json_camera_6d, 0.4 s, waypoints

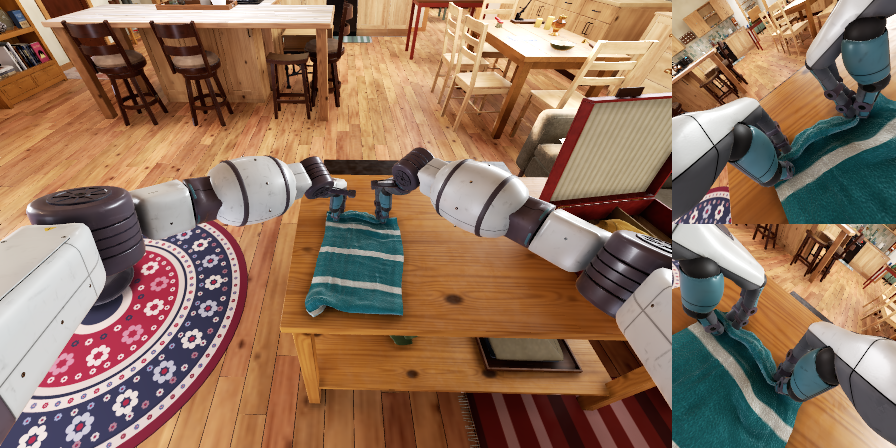R 152 -26 934, -1 80 60, -16 -59 79, 0, tips 22 49 154, 31 63 155, 7 62 154. L 6 -38 952, 6 70 71, -25 70 -67, 13, tips 21 -39 154, 30 -70 155, 6 -73 154. Base. Head 0 45. Camera 1449, 0 -71 -71
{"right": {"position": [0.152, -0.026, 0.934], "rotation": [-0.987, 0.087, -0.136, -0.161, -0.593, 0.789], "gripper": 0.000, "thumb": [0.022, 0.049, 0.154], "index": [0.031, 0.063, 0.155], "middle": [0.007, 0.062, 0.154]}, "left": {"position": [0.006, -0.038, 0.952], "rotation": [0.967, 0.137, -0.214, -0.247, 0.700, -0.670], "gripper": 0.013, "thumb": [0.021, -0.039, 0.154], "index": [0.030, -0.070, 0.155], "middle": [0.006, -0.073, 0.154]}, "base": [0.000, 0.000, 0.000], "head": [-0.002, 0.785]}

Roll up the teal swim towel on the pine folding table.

{"right": {"position": [0.152, -0.026, 0.934], "rotation": [-0.987, 0.086, -0.136, -0.160, -0.593, 0.789], "gripper": 0.000, "thumb": [0.026, 0.086, 0.136], "index": [0.028, 0.037, 0.143], "middle": [0.007, 0.051, 0.148]}, "left": {"position": [0.005, -0.035, 0.953], "rotation": [0.967, 0.136, -0.214, -0.247, 0.699, -0.671], "gripper": 0.000, "thumb": [0.021, -0.047, 0.153], "index": [0.030, -0.061, 0.155], "middle": [0.006, -0.066, 0.155]}, "base": [0.000, 0.000, 0.000], "head": [-0.002, 0.785]}
